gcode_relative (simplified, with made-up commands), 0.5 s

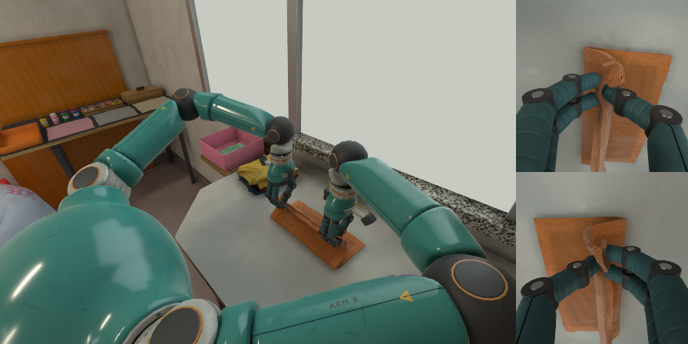R 515 -160 79, -1 1 -100, -100 1 1, 1, tips 0 -9 144, 12 8 145, -12 9 146. L 515 35 79, 0 0 -100, 100 0 0, 1, tips 0 9 144, 12 -9 146, -12 -10 145. Base. Camera 105 -405 598, 50 66 -56, 77 -64 -8

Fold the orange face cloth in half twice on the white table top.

T1 G91 G1 X10.6 Y0.1 Z-12.1 A0.0 B0.0 C0.0 S0.0
T2 G91 G1 X9.7 Y-0.2 Z-12.8 A0.0 B0.0 C0.0 S0.0
